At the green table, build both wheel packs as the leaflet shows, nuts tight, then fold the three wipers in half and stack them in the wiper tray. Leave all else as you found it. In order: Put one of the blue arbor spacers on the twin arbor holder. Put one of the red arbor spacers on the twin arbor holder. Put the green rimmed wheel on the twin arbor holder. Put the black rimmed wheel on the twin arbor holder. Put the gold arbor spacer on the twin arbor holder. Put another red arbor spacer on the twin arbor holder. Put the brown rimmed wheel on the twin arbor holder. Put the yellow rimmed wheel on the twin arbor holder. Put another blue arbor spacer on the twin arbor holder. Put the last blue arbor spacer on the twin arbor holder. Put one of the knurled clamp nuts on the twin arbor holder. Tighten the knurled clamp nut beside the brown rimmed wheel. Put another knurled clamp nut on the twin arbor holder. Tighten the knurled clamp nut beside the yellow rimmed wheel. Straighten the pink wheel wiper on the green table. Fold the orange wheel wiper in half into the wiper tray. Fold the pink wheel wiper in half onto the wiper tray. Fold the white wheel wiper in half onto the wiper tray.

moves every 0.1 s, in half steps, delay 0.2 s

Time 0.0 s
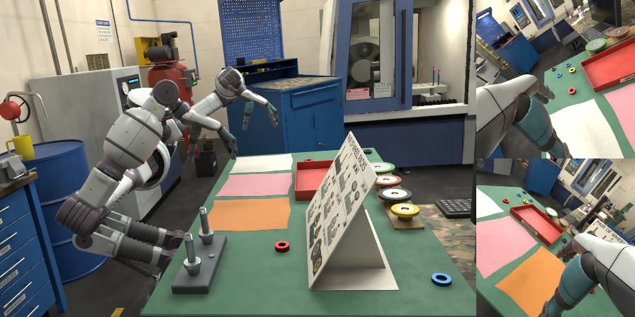C516 R469581559499600500600501506119t521486652i530630654m506630655e371604518 L517584686500600500400500494119t521514652i530370654m506370654e478558796

hold
R501500493
R503498481501502499500
R505496464504506498500
R505494449505508497500
R506494436507508495500
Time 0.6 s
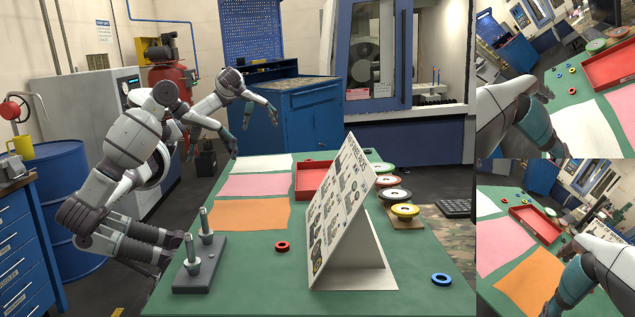C516 R469581557500600501600500505119t521486652i530630654m506630655e370605518 L517584686500600500400500494119t521514652i530370654m506370654e478558796

R508492424507510495500
R508492419507510495500e480500504
R509492417507510495500
R509492417507512493500
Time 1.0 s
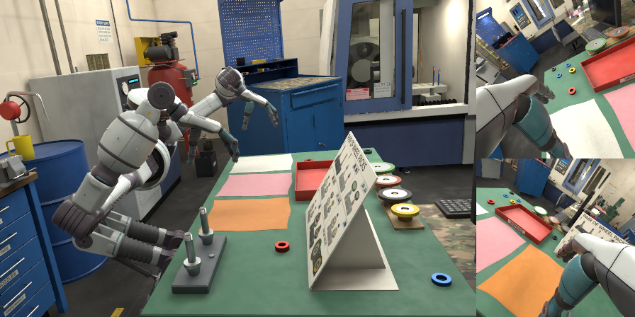C516 R471579543503600506600497499119t521486652i530630654m506630655e368606519 L517584686500600500400500494119t521514652i530370654m506370654e478558796

R509490417507512493500
R509492417507512495500
R509492417507512495500
R511494419505512494500e500496500
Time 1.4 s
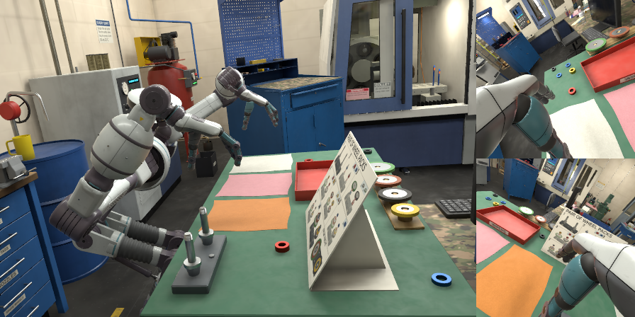C516 R473578526507599512599494491119t521486652i530630654m506630655e365607519 L517584686500600500400500494119t521514652i530370654m506370654e478559796

R508496419505510494500e500496500
R508500419505510494500e500498500
R511502419507510493500e503502500
R511502419507510493500e510498498
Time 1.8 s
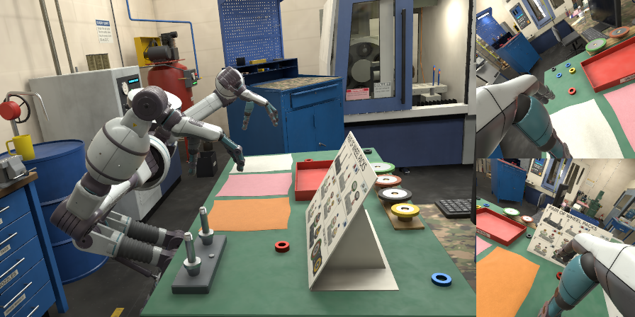C516 R476577509512598516598491483119t521486652i530630654m506630655e366606519 L517584686500600500400500494119t521514652i530370654m506370654e478558796

R509504420505512494500e510496498
R509504420504512493500
R509506417505510491500
R509506417507510493500
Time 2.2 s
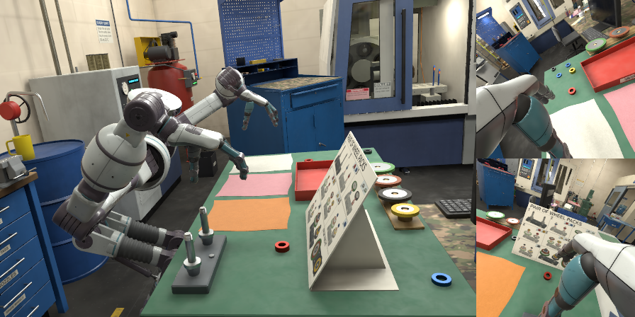C516 R478577492518596521596488475119t521486652i530630654m506630655e368606519 L517584686500600500400500494119t521514652i530370654m506370654e478559796

R509506417505512494500
R510504426505510494500
R509504433504510493500e520490496
R507502447502508494500e513488498
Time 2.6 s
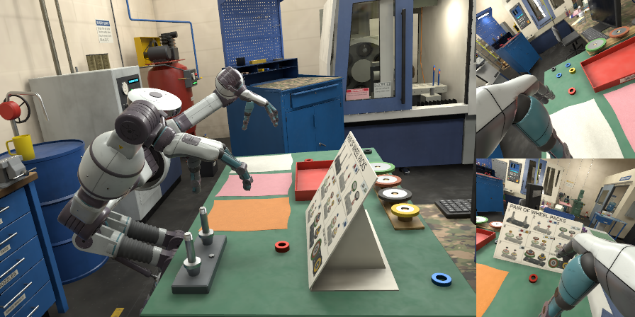C516 R480578475524594524593484467119t521486652i530630654m506630655e373605518 L517584686500600500400500494119t521514652i530370654m506370654e478558796

R503502460501506496500
R501502477
R502500491
R501500499
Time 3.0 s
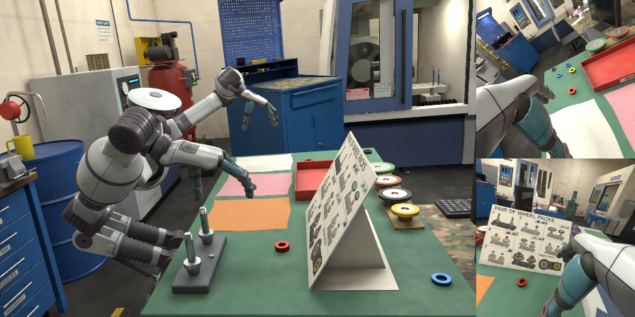C516 R482579465529592526591482462119t521486652i530630654m506630655e376603518 L517584686500600500400500494119t521514652i530370654m506370654e478558796

hold
hold
R500496500 L500496500
R497486500e513500498 L499486499e511512494
R497474500e518494498 L497474500e515514489
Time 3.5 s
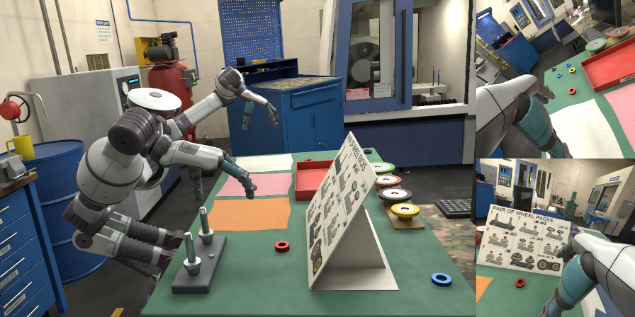C516 R482579464529592525591482462119t521486652i530630654m506630655e377603518 L517584686500600500400500494119t521514652i530370654m506370654e478558796

R499462501e515480498 L499464499e513506488
R497456500e513468498 L499456501e508492488
R497444500e513458498 L499444501501500499500e505482486
R499442499500500500500e515456498 L497442500e505480486
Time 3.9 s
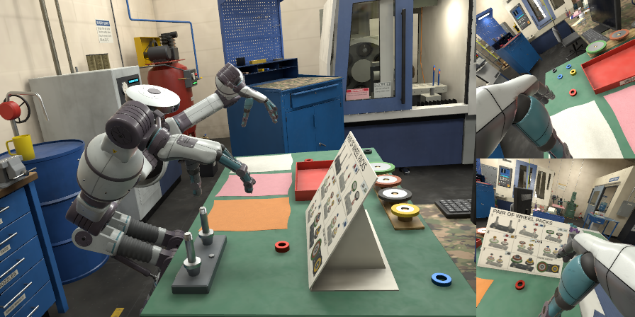C516 R482574464529592525591482462119t521486652i530630654m506630655e380602517 L516579686500600500400500494119t521514652i530370654m506370654e481560794

R501448501e511458499 L499450499e502480489
R501454501e506462500 L501458499e501476490
R500460500e501462499 L503460500e500476494
R500458500e500462500 L500460500e498474496
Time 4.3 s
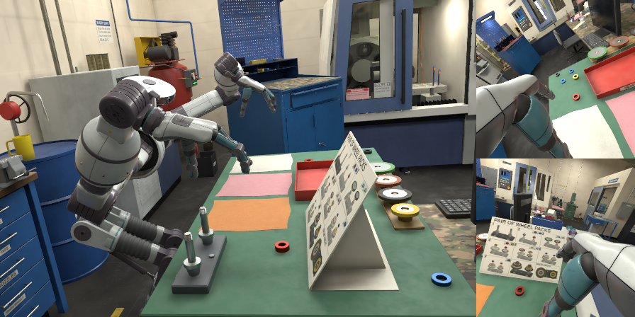C516 R481562464529592525591481462119t521486652i530630654m506630655e382593517 L516567686501600500400501494119t521514652i530370654m506370654e481556791

R500460500e500460500 L500460500e498476493
R500460500e501462499 L500460500e501478493
R501462499e503464500 L500462500e500476494
R501458499e503462500 L501460499e500474494
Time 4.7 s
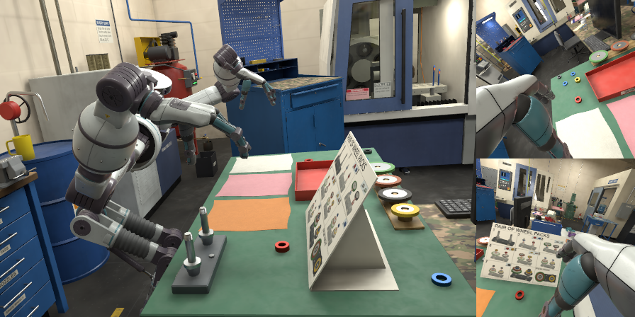C516 R481554464529592525591482462119t521486652i530630654m506630655e383584517 L516559686501600500400501494119t521514652i530370654m506370654e481550790

R500454500e503458500 L500456500e500474492
R500458500e503462500 L501460501e501478493
R500462500e501464501 L501462501e500478492
R500460500e500462500 L501460499e500474494
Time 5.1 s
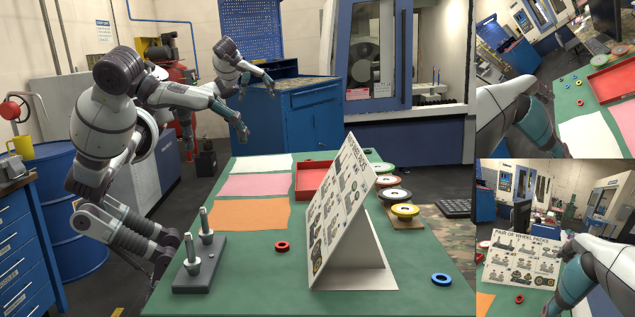C516 R482545464529592526591482462119t521486652i530630654m506630655e384576517 L516550686501600500400501494119t521514652i530370654m506370654e481545788

R500458500e503460500 L501458499e501476490
R500462500e503464500 L500464500e502482491
R500462500e504464501 L500464500e501482490
R503464500e501466501 L501464501e500474494
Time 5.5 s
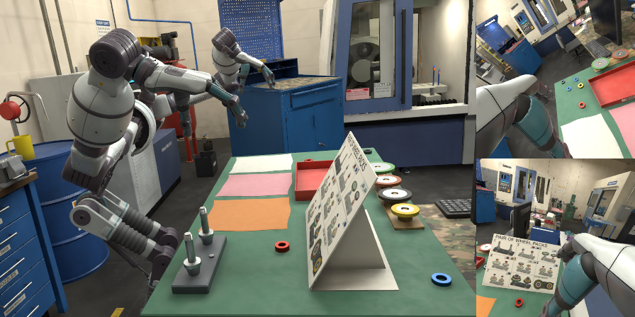C516 R482536464529592525591482462119t521486652i530630654m506630655e384568517 L517542686501600500400501494119t521514652i530370654m506370654e481540786

R503470500e501470501 L503472500e496472499
R500484500e504486501 L501486501
R500494500e504498501 L500498500499500501500
hold
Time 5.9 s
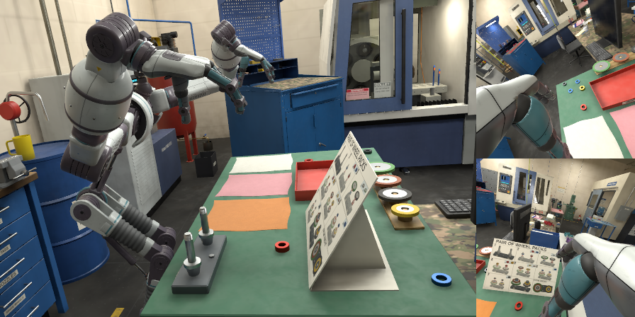C516 R482529464529592525591482462119t521486652i530630654m506630655e385561517 L517535686501600501400501494119t521514652i530370654m506370654e480535785

R501498499499502501500 L501496499500500500500
R500498500
R499498501500500500500
hold
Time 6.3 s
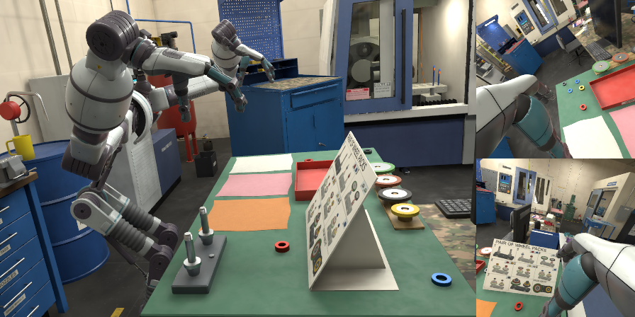C516 R482529464529592525591482462119t521486652i530630654m506630655e385560517 L517535686500600500400500494119t521514652i530370654m506370654e480535785

L500500500 B500499500
B501497499
B501494499
B501492499
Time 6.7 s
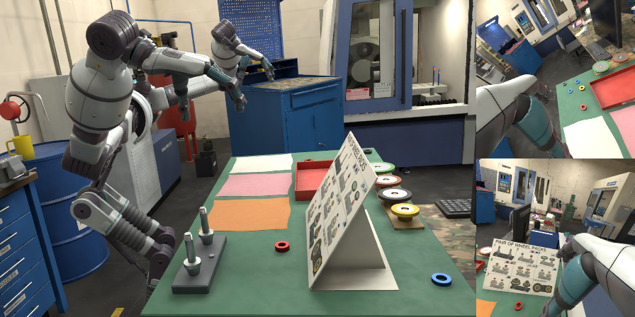C516 R482529464529592525591482462119t521486652i530630654m506630655e385560517 L517534686500600500400500494119t521514652i530370654m506370654e480535785

B501490499
B502488498
B503486497
B503484497
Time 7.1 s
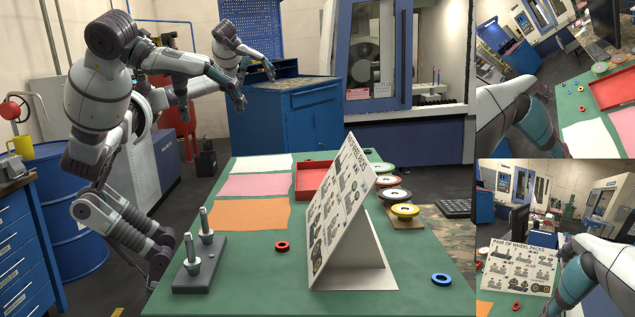C516 R482529461529592525591482462119t521486652i530630654m506630655e385560514 L518534682500600500400500494119t521514652i530370654m506370654e481535782

B503482497
B503480497
B504478497
B504477496
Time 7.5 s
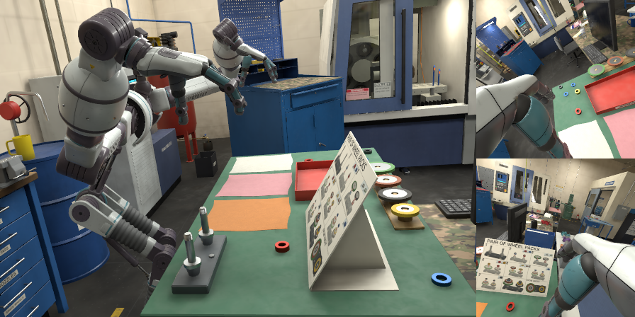C516 R482529454529592525590482461119t521486652i530630654m506630655e386560507 L519534675500600500400500495119t521514652i530370654m506370654e484535774

B504475496
B504473495
B505471496
B505470495
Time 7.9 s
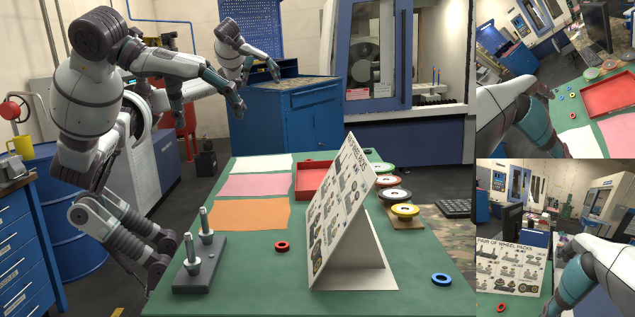C516 R481529443529592524590482460119t521486652i530630654m506630655e386560497 L521534663500600500400500496119t521514652i530370654m506370654e487535763

B505468495
B506467494
B506465494
B506464494
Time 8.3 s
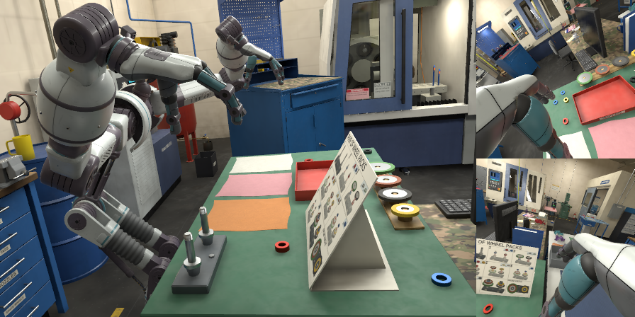C516 R481529428530592524589482459119t521486652i530630654m506630655e386560485 L524534648500600500400500497119t521514652i530370654m506370654e491535749

B506463494
B506463494
B506462494
B507460494
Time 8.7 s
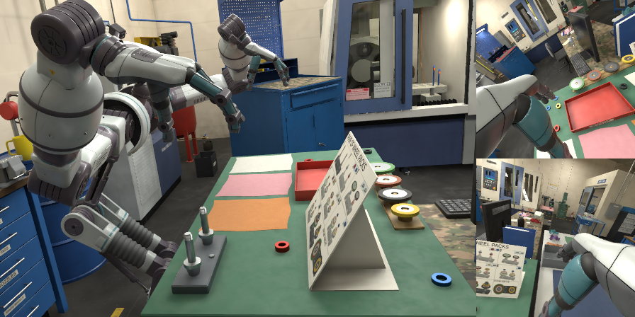C516 R480529412530592524589482457119t521486652i530630654m506630655e386560469 L526534631500600500400500499119t521514652i530370654m506370654e495535732

B507459494
B507459493
B507459493
B507458493
